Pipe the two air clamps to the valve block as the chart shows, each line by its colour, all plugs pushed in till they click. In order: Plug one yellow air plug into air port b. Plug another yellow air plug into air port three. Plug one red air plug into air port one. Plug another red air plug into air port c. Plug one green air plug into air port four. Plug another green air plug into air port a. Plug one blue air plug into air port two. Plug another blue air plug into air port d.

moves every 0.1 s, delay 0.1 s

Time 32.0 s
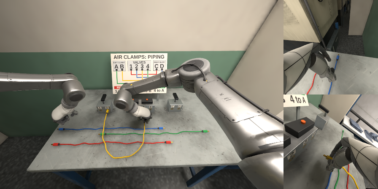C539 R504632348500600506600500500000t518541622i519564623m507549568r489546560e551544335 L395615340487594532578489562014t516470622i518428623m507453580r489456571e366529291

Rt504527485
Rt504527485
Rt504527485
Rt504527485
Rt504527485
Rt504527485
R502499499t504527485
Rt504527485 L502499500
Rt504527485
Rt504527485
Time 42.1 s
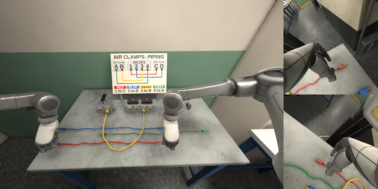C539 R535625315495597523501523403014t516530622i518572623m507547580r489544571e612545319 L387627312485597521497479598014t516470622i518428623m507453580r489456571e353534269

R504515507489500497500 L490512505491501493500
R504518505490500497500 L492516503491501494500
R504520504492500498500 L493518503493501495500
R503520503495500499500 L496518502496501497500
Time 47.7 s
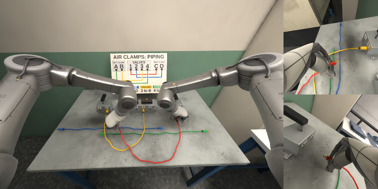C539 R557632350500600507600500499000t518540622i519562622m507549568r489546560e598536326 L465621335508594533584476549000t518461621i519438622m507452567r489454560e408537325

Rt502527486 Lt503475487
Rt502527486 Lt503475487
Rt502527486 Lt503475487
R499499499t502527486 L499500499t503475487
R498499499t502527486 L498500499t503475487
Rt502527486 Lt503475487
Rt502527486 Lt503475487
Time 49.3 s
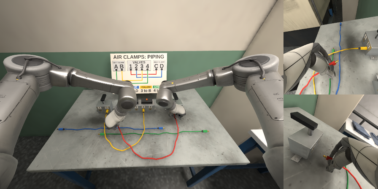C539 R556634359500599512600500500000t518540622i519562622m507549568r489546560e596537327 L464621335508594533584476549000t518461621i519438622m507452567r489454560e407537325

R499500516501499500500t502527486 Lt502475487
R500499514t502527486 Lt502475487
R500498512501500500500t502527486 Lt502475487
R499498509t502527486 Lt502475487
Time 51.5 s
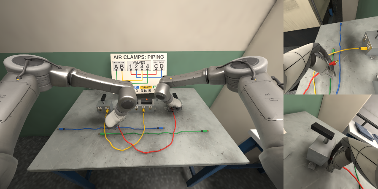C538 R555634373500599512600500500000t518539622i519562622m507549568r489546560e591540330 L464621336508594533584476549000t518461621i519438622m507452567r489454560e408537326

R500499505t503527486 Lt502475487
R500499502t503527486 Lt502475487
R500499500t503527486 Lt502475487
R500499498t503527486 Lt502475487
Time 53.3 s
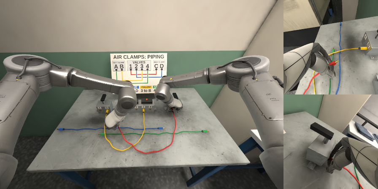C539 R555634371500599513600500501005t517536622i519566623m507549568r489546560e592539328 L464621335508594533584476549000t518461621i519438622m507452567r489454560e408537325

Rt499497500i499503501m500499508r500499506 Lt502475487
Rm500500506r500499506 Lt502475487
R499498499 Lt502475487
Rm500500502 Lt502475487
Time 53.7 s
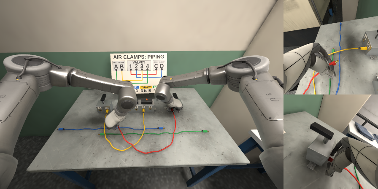C539 R555634371500599513600500501014t516529622i518572624m507547578r489544568e592539328 L464621335508594533584476549000t518461621i519438622m507452567r489454560e407537325

R500498499r500500501 Lt502475487
R500497499m500500501 Lt502475487
R500494499 L500499499500501501500t502475487
R501488498 L501500500499502501500t502475487
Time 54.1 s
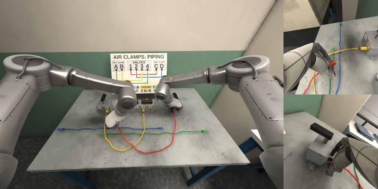C539 R555634371500599513600500501014t516529622i518572624m507547580r489544571e592539328 L464621335508594533584476549000t518461621i519438622m507452567r489454560e408537325

R502481497501501500500 L503501501498503501500t502475487
R504475495502503500500 L506503503498504502500t502475487
R508471491503506500500 L509505506497507504500t501475488
R514471487504509501500 L511506508495510505500t501475488
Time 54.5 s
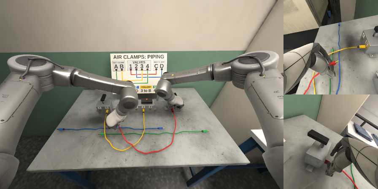C539 R556626371500599514600500499014t516529622i518572624m507547580r489544571e594534327 L465622336507595530586479546000t518461621i519438622m507452567r489454560e410538326

R519475483506511501500 L514507509494512505500t501475487
R523479479507513501500 L515507509493513505500t501475487
R524483478507515502500 L515507508493513505500t501475487
R525488477506516502500 L514507508494513505500t501475487e524501505
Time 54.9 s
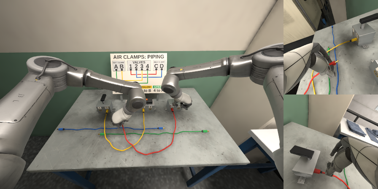C539 R564615364501597523598503483014t516529622i518572624m507547580r489544571e603527321 L471625340504598520594490532000t518461621i519438622m507452567r489454560e420540329

R526492476506516502500 L513507508494512504500t501475487e526494504
R526496476505516502500 L511506508494511503500t501475487e524495503
R525500476504515502500 L509505508495509502500t501475487
R522503479503514502500 L506506507497506501500t501475487
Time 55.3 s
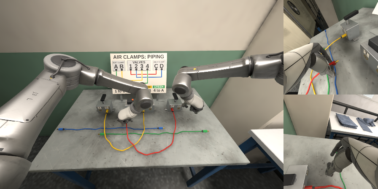C539 R575611355504595532591510461014t516529622i518572624m507547580r489544571e615525313 L477629344500600509599499515000t518461621i519438622m507452567r489454560e430539331

R518505483502512502500 L502506506499503500500t501475487
R513505488500508501500 L500505504500502500500t501475487
R508504492499505501500 L500503502500501500500t501475487
R504502494500503500500 L500501501t501475487
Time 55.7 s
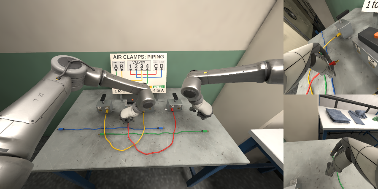C539 R584614348507594534583514446014t516529622i518572624m507547580r489544571e622526307 L478631347499600506600500508000t518461621i519438622m507452567r489454560e433541331

R501500497500502500500 Lt501475487
Re496498503 Lt501475487
Lt501475487
Lt501475487
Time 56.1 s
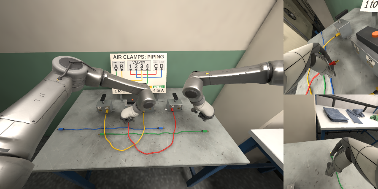C539 R585614347507594534581514443014t516529622i518572624m507547580r489544571e623526306 L479632347499600506600500508000t518461621i519438622m507452567r489454560e434541331

Lt501475487
Lt501475487
L499500501t501475487
L498501506501501500500t501475487
L498503512502502500500t501475487
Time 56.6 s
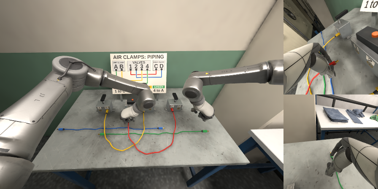C539 R585615347507594534581514443014t516529622i518572624m507547580r489544571e623526306 L479632347499600506600500508000t518461621i519438622m507452567r489454560e434541331

L498504517502502500500t501475487
L498504519502501500500t501475487
L498502519502501500500t501475487
L498501517t501475487
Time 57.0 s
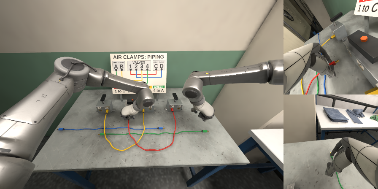C539 R585614347507594534581514443014t516529622i518572624m507547580r489544571e623526306 L478634355499600508600500506000t518461621i519438622m507452567r489454560e435542332

R499499498 L498500516t501475487
L498499514t501475487
L499498511t501475487
R499499499 L499499509t501475487
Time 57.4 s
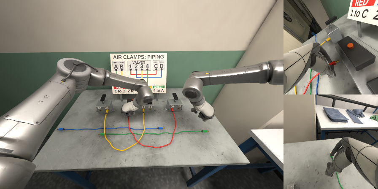C539 R585615347507594534581514443014t516529622i518572624m507547580r489544571e623526306 L478635362499600509600501505000t518461621i519438622m507452567r489454560e436543332

L499499508t501475487
L499499505t501475487
L499499503t501475487
L499499502t501475487
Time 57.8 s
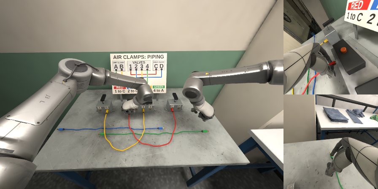C539 R585615347507594534581514443014t516529622i518572624m507547580r489544571e623526306 L478634366499600509600501505000t518461621i519438622m507452567r489454560e437543332

Lt501475487
Lt501475487
Lt501475487
Lt501475487
Lt501475487
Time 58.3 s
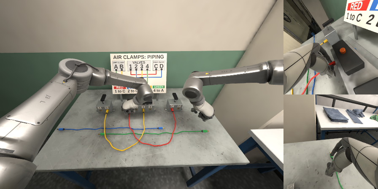C539 R585615347507594534581514443014t516529622i518572624m507547580r489544571e623526306 L478635367499600509600500505000t518461621i519438622m507452567r489454560e437543332

L499499501t501475487
L499499504t501475487
L499499506t501475487
L498499507t501475487
L498499508t501475488
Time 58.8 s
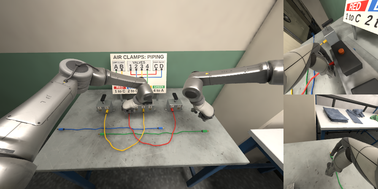C539 R585615347507594534581514443014t516529622i518572624m507547580r489544571e623526307 L478635368499600509600500505000t518461621i519438622m507452567r489454560e438544332

L499499508t501475487
L499500507t501475487
L498499506t501475488
L498499506t503475487i505523486
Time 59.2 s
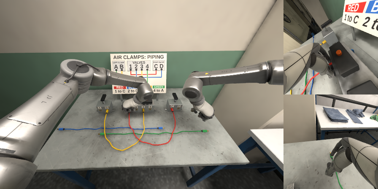C539 R585615347507594534581514443014t516529622i518572624m507547580r489544571e623526307 L478634370499600509600501505000t518461621i519438622m507452567r489454560e438544333

Lt503474487
L498499504t503474487
L498499502t503475487
L498499500t503474487
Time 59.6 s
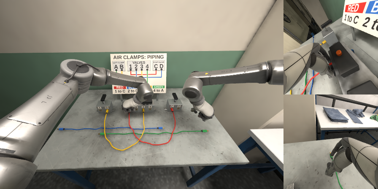C538 R585615347507594534581514443014t516529622i518572624m507547580r489544571e622526307 L478634370499600509600500505000t518461622i519438622m507452567r489454560e438544333

L499499498t503474487
L499499498t503474487
L499499498t503475487
Lt503474487
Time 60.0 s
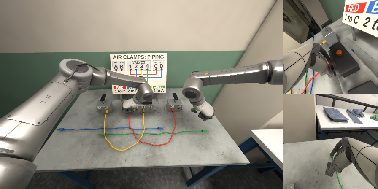C539 R585615347507594534581514443014t516529622i518572624m507547580r489544571e623526306 L478634369499600509600500505000t518461622i519438622m507452567r489454560e438544332

Lt503474487
Lt503474487
Lt503474487
Lt503474487
L498499497t503474487
Lt503474487
Lt503474487
Lt503474487
Lt503474487
L499499498t503474487
Lt503474487
Lt503474487
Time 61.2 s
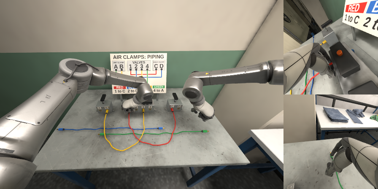C539 R585615346507594534581514443014t516529622i518572624m507547580r489544571e623526306 L477634368499600509600500505000t518461622i519438622m507452567r489454560e438543332

Lt503474487
L499499499t503474487
Lt503474487
Lt503474487
Lt503474487
Lt503475488i505521487
L499499498t501488495i502511494
Lt500501500i500501500
Li500499500
hold
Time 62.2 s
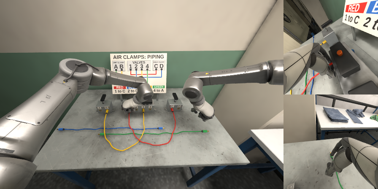C539 R585615347507594534581514443014t516529622i518572624m507547580r489544571e623526306 L477634368499600509600500505002t518462622i519437622m507452567r489454560e438543332

L499500498t500500499i500499500
Lt500501500i500499500
Lt499506500i499494500m500500501r500501501
Lt499508501i499491501m500501506r500502505
Li499493501r500501506
Lt500503500i500498501m500500506r500501506
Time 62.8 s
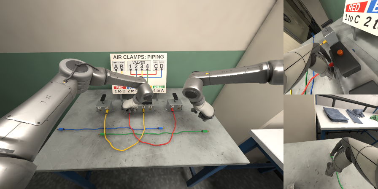C539 R585615347507594534581514443014t516529622i518572624m507547580r489544571e623526306 L477634368499600509600500505010t517468622i518430623m507452569r489455562e438544332

Lm500500506r500501506
Li500501500m500500506
L499498499
Lm500500502r500500501
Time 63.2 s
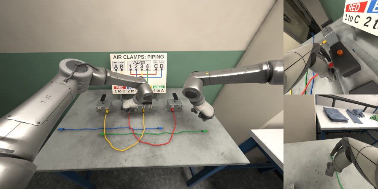C539 R585615347507594534581514443014t516529622i518572624m507547580r489544571e623526306 L477634368499600509600500505014t516471622i518428623m507453578r489456570e438544332

L499496498
R499500498500501500500 L499494498
R500500497500503501500 L498488498500499499500
R500501496501505502500 L497481497501497499500
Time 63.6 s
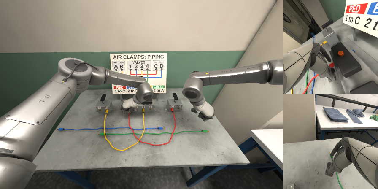C539 R585615346508594534581514443014t516529622i518572624m507547580r489544571e623526306 L477633368499600509600500505014t516471622i518428623m507453580r489456571e437543332

R501502494501507502500 L494477493502494499500
R501502492500509503500 L492476488503491498500
R502502492501511503500 L489477485503488497500
R502502492501511503500 L487481483503485496500
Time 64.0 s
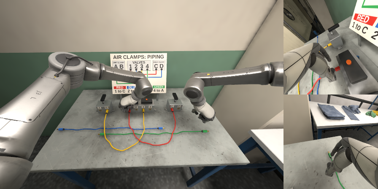C539 R586616344508594533574517435014t516529622i518572624m507547580r489544571e624527305 L476624366500599512599498513014t516471622i518428623m507453580r489456571e432537331

R501502492501511504500 L486485482504484496500
R501502492500511504500 L486489481504483496500
R502502492500510503500 L486491480503482496500
R502501492501509503500 L485493480502482496500
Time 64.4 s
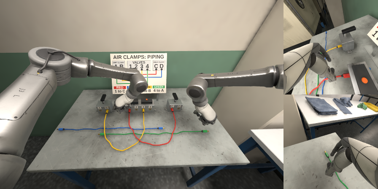C539 R587617341509594533561521423014t516529622i518572624m507547580r489544571e627529303 L470617358503598519593490536014t516471622i518428623m507453580r489456571e423533329

R501500493501509503500 L485495480502483495500
R501500493500509503500 L485496480502483495500
R501500493500508503500 L485497481502482495500
R501501493501508503500 L485498481502482495500
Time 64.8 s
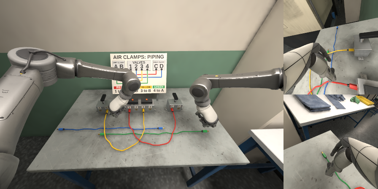C539 R588618339509594533548524416014t516529622i518572624m507547580r489544571e630530300 L464615350504597525580482558014t516471622i518428623m507453580r489456571e412532326

R501501494501509502500 L485500480502483496500
R501501494500509502500 L485501480501483496500
R501502493500508503500 L486503480501482495500
R501503493501508503500 L486504480501482495500
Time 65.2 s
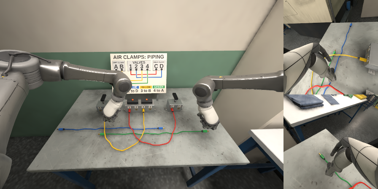C539 R589619336510594532536527410014t516529622i518572624m507547580r489544571e632530297 L458615342503596529560475576014t516471622i518428623m507453580r489456571e401533321

R501503493501508502500 L485506480501483495500
R502504494501508502500 L485508480500483495500
R501506494501508502500 L486509481500483495500
R501507494501508502500 L486511481500483495500e478506485
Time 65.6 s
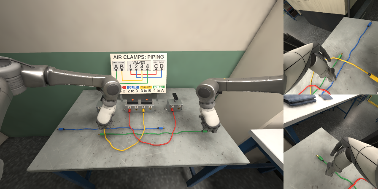C539 R590621334510594532523529407014t516529622i518572624m507547580r489544571e635532295 L452617334502595532536470588014t516471622i518428623m507453580r489456571e389536315

R501506494500508502500 L487511482500484495500
R501506494500507501500 L489511484500486496500
R501505495501505501500 L491509488500489497500
R500504497501503501500 L493507492499493498500
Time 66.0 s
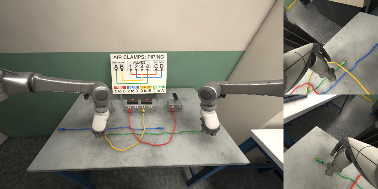C539 R591624332512594531511530405014t516529622i518572624m507547580r489544571e637533293 L447622327500594533511467594014t516471622i518428623m507453580r489456571e380538309

R500502498 L497503495499496499500
hold
hold
L499499499
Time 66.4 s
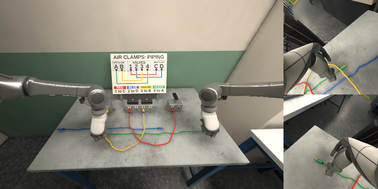C539 R591626331512594532509531405014t516529622i518572624m507547580r489544571e637534292 L446625325499595532503468595014t516471622i518428623m507453580r489456571e377539306

hold
hold
L500500500
hold
hold
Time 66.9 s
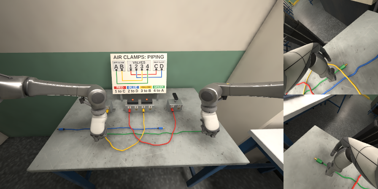C539 R591626331512594532509531405014t516529622i518572624m507547580r489544571e637534292 L445625325499595532504468595014t516471622i518428623m507453580r489456571e377539306

L499499499
R501500500498501501500 L498500500499500500500
R502500501496501501500 L497501501497499500500
R504502503494501502500 L495503504494499499500
R506504506492501504500 L492505507491498499500
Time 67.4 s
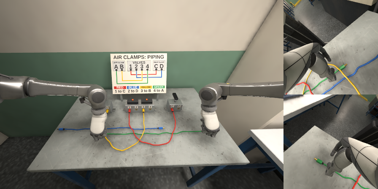C539 R592626331511595528507528404014t516529622i518572624m507547580r489544571e637534293 L445625325499595530503470595014t516471622i518428623m507453580r489456571e377540307

R508507507489501505500e494507510 L490508508488497499500
R509509507487501505500 L490512509487497499500
R509513507488501505500 L490515509488498500500
R508516506489501504500 L491518507489498500500
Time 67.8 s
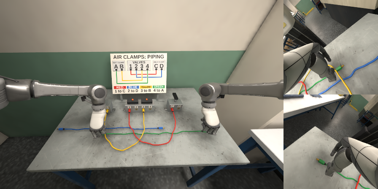C539 R595629334505599512505512401014t516529622i518572624m507547580r489544571e635537296 L441628328500599513499487599014t516471622i518428623m507453580r489456571e378545308

R505518504493501502500 L494519504493498500500
R502518501497501501500 L497519501497499500500
R501514499499500501500 L498514500499500500500
R500509499 L499509499
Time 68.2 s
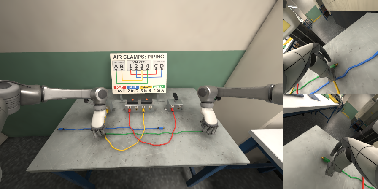C539 R597637335500600500503500400014t516529622i518572624m507547580r489544571e632544300 L438637330500600500497500600014t516471622i518428623m507453580r489456571e380552310

R500506499 L501506499
R500505499 L503506499
R499505499 L505504499t500499500
R499504499 L506503499
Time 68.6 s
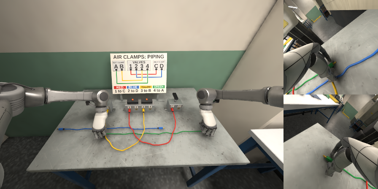C539 R598640335500600500503500400014t516529622i518572624m507547580r489544571e632547301 L439640330500600500497500600014t516471622i518428623m507453580r489456571e382554311

R500503499 L505502499
R500504499 L503503498
R500505499 L502505499
R500505500i500500501 L501506499
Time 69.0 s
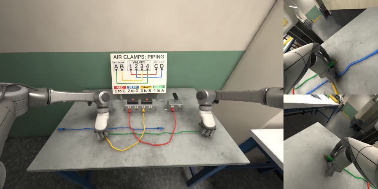C539 R598642336500600500503500400014t516530622i518572623m507547580r489544571e632548302 L441642330500600500497500600014t516472622i518429623m507453580r489456571e383556312

Rt500502500i500499500
R500505500t501507499i501495499m500500497r500500498 L500506500t500495500i500503500m500500499r500500499
Rt501511498i502490498r500500497 Lt501490498i501508498m500500496r500500497
Rt501512497i502489497m500500496r500500497 Lt501485497i502512496
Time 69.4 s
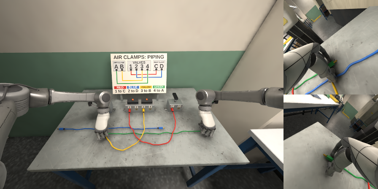C538 R597642336500600500503500400011t517531621i518570621m507547579r489544571e631548303 L441642331500600501497499600014t516471621i518430622m507453580r489456571e383556313

Rt500507499i501494499m500500497r500500497 Lt501487497m500500497r500500497
Rt499500501i499501502m500500497r500500497 Lt500492499i500503500m500500497r500500497
Rt499495503i499505504m500500497r500500497 Lt500498501i499496503m500500497r500500497
Rt499498502i499503503r500501498 Lt500499501i499495503m500500497r500499497
